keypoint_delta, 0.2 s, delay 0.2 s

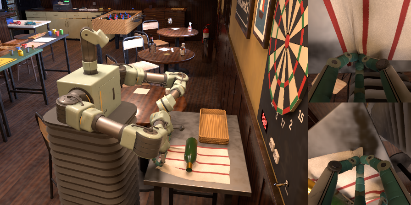R 21 851 1108, 0 100 0, -32 0 95, 2, tips 0 -8 147, 9 4 148, -7 5 147. L 47 850 1257, 0 100 0, 32 0 -95, 0, tips 0 5 147, 10 -6 148, -5 -4 148. Base. Camera 876, 0 43 90, 100 1 0

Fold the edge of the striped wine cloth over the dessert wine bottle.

R508465501502501496499501504t500515492i481489488m517489488 L508466495503499493497499509t500485491i480512487m518511487 B500500500
